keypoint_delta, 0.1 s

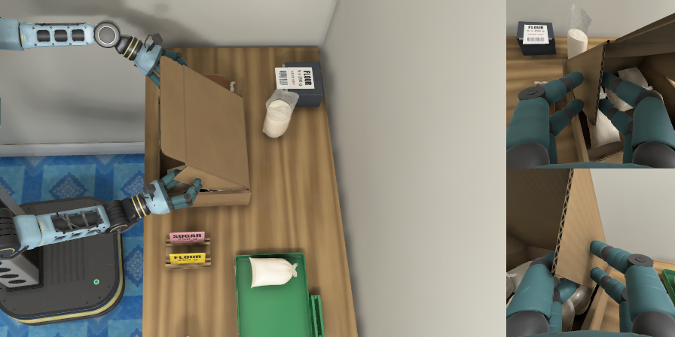R -32 1306 534, 90 -9 42, 42 -2 -91, 0, tips 19 -8 131, 19 6 130, -19 6 130, -19 -8 131. L -81 1264 820, 86 43 -27, -22 -17 -96, 16, tips 18 16 131, 19 -16 131, -19 -16 131, -19 16 131. Base. Camera 1465, 8 91 40, 100 -9 0

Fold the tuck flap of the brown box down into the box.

R502501501499500501499500501t500511495i500488495m500489496r500517491 L483491500t500501500i500500500m500499500r500500500 B500500500
